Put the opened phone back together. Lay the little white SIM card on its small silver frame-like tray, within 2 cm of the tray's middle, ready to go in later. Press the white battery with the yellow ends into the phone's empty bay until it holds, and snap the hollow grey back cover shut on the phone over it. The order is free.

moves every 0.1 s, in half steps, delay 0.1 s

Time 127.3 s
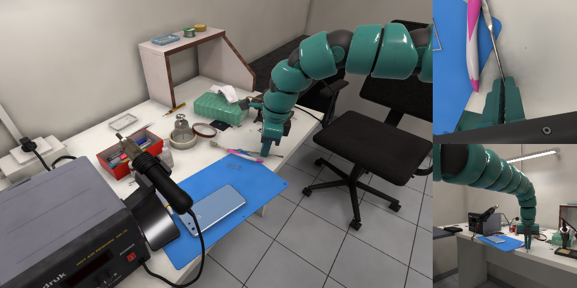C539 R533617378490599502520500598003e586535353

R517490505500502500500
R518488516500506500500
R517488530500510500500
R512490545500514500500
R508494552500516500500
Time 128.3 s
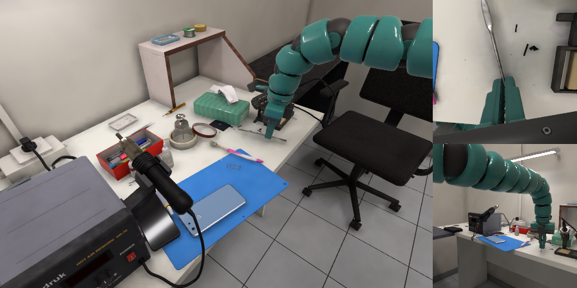C539 R538614396490599504538500593003e588535361

hold
hold
R500504500500504500500
R502508501500508500500
R502510501500510500500
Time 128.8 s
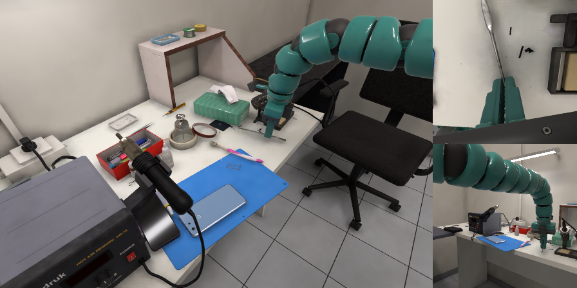C539 R538614397490599504541500591003e587536361

R502512501500508500500
R501510498
R499506498500502500512
hold
hold
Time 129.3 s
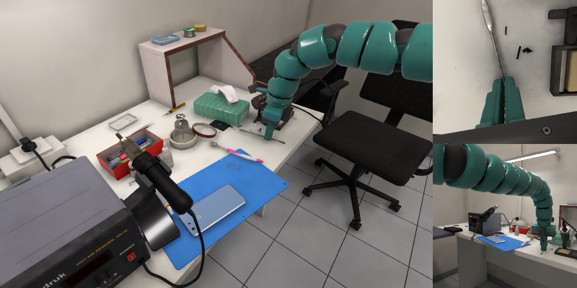C539 R539617397491599504545500589004e587537361

hold
hold
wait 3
R501494498
R501488496502500501512
R496480491
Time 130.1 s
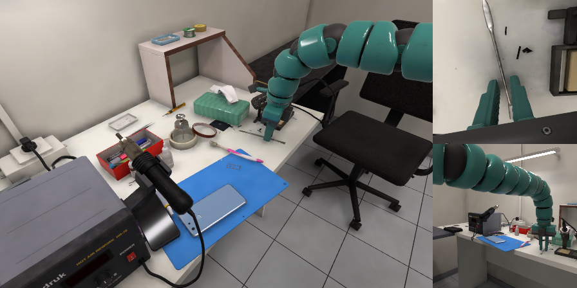C539 R539616397491599505545500589015e587537361

R488476482503500505500
R478478467506502510500
R467482449506502514500
R458484436510504517500
R456484436509504519500
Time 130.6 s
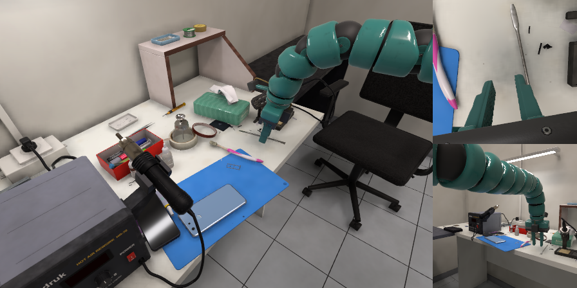C539 R533611389483598510546499589027e590537356

R469488454506502514500
R485494479504500507500
R493498490501500504500
R494498490e502508492
R477486485503496505500e491522479
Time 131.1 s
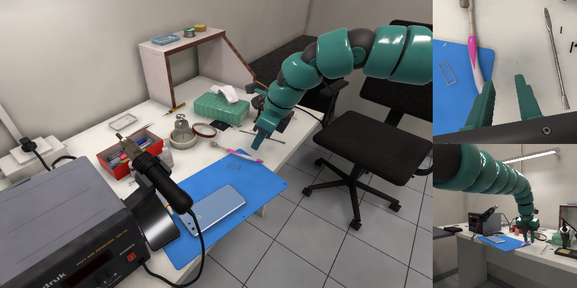C539 R527609381474596514548500588027e593537348

R459476482506492508500e477540462
R465478486506496508500e473552449
R498500493501502502500e475564443
R526522495499508498500e483562443
R525524493e487544457
